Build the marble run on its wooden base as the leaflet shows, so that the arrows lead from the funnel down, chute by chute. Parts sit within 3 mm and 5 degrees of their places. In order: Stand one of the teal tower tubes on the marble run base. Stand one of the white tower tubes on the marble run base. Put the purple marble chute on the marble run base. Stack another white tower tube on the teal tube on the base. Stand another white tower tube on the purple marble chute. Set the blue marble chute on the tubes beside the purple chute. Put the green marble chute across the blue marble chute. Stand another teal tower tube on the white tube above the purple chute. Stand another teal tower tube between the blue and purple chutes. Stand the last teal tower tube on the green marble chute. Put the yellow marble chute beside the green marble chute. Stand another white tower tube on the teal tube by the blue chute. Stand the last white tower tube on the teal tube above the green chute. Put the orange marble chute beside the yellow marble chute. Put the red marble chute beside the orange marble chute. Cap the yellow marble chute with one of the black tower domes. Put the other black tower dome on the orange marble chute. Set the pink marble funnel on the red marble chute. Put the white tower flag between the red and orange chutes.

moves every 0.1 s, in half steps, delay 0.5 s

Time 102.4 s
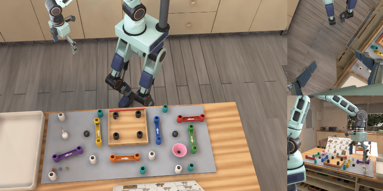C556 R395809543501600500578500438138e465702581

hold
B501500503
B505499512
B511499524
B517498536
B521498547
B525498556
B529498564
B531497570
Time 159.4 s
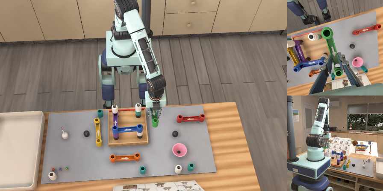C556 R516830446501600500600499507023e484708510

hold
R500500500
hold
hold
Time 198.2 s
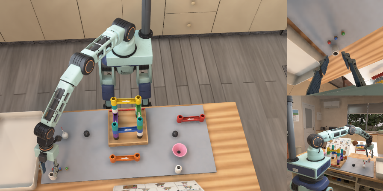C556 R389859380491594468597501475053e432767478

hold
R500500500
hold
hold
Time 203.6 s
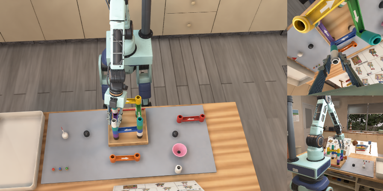C556 R469827435491594468597501475031e476702522

hold
hold
hold
R500472500
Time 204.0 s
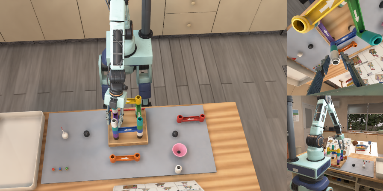C556 R469828434491594468597501475044e476702522

R500442500500500500509
R506418499500498500500
R517414492503498499500
R543430475506496499500
R570458459
R584492451504496500500
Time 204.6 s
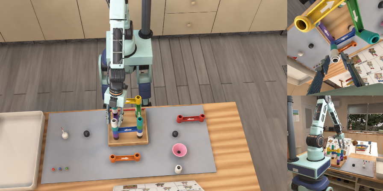C556 R469824434491594468597501475044e476701523

R590516450506494499500
R590532450504494498500
R589540451504494498500
R585544454504494498500e523536432
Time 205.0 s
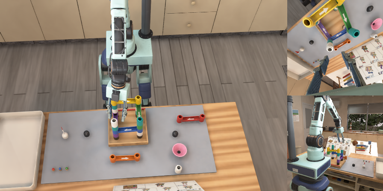C556 R475807431492595469597500477053e477699530

R582548454503494499500e525542433
R579552455503494499500
R578554457504492498500
R578556457502492497500
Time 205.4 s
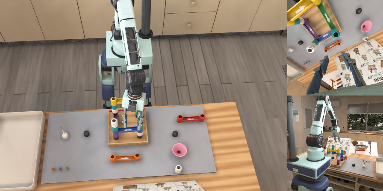C556 R494811421494596473598501481053e481704518

R578560457502494497500
R576560457504494498500
R575562459503494499500
R572564460501494498500
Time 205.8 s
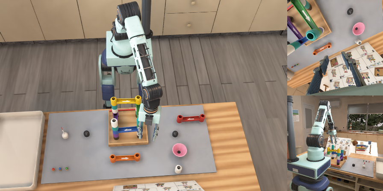C556 R512822411495597476599502485053e488713503

R571566461501494498500
R565564463501496498500
R559562466503496499500
R547552473501496498500
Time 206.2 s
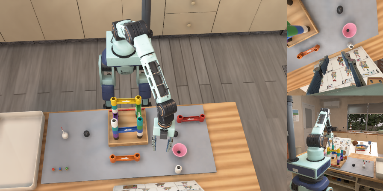C556 R529835402497598480600501490053e496727489

R536544480
R523536486499498497500
R512528491
R506516494
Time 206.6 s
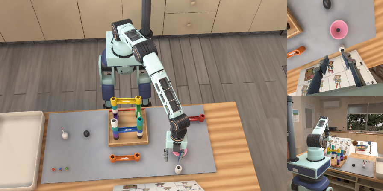C556 R544849394498598483600501494053e506746479

hold
hold
hold
hold
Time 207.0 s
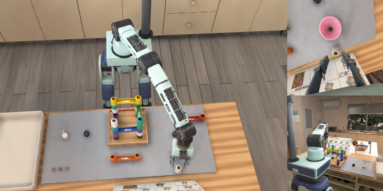C556 R551858390499599484600500495053e511761475

R500524500
R502550501
R502556501
R502542501
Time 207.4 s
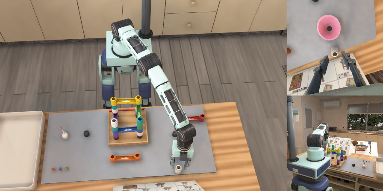C556 R552859389499599483600500496053e512763474

R500524500
hold
hold
hold
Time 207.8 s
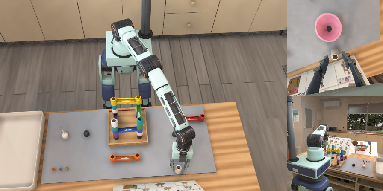C556 R552866390499599484600500496053e512766474

R500500500500500500460
R500500500500500500460
R500500500500500500460
R500500500500500500461
hold
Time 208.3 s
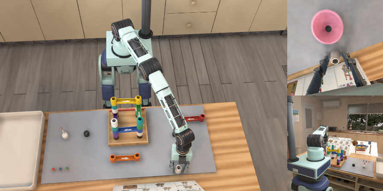C556 R552870390499599483600500496053e513770473

hold
R499484502500502500500
R498458503500504500500
R488434512500510500500
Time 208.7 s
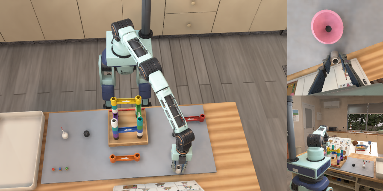C556 R552870390499599483600500496031e513770473

R473420525502518501500
R461414537502524501500
R454414544502526501500
R448418550502528501500
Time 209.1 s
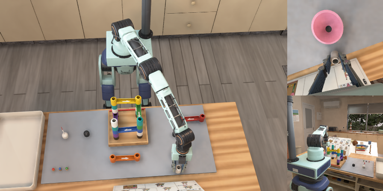C556 R552870390499599483600500495031e512769473

R443420554502530501500
R442422556502532501500
R440426555503532502500
R439428557503532502500
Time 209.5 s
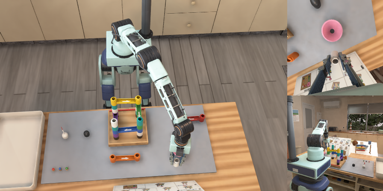C556 R546853394497599483599500483031e510751478

R438432558502532501500
R436434562502530501500
R433436562502530501500
R433442562502528501500
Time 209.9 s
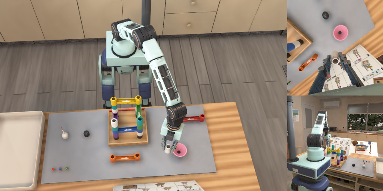C556 R534836406494598483592499462031e504730489

R433448562503526502500
R439464557503522502500
R447480547502518501500
R462500535502512501500
